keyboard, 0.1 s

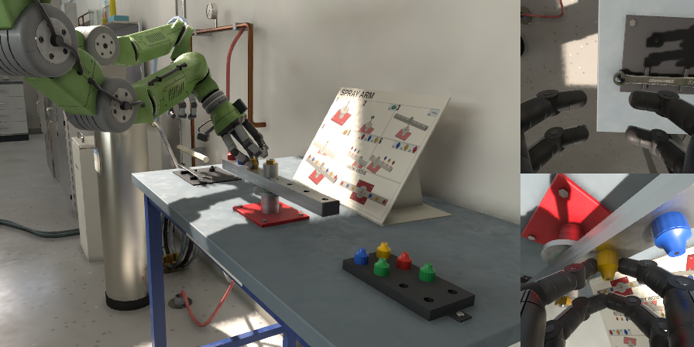R -3 213 1044, 62 77 -18, 28 0 96, 15, tips 19 -14 145, 18 16 145, -18 4 141, -18 -6 141. L -243 170 1424, 0 100 -1, 50 -1 -87, 35, tips 19 25 130, 18 -25 131, -18 -25 130, -18 25 130. Base. Camera 328, 0 23 97, 100 -1 0

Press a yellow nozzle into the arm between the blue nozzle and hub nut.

R> f1 x4 thumb 0 -25 13 index 0 35 21 middle 0 24 17 ring 0 -25 17 L> x1
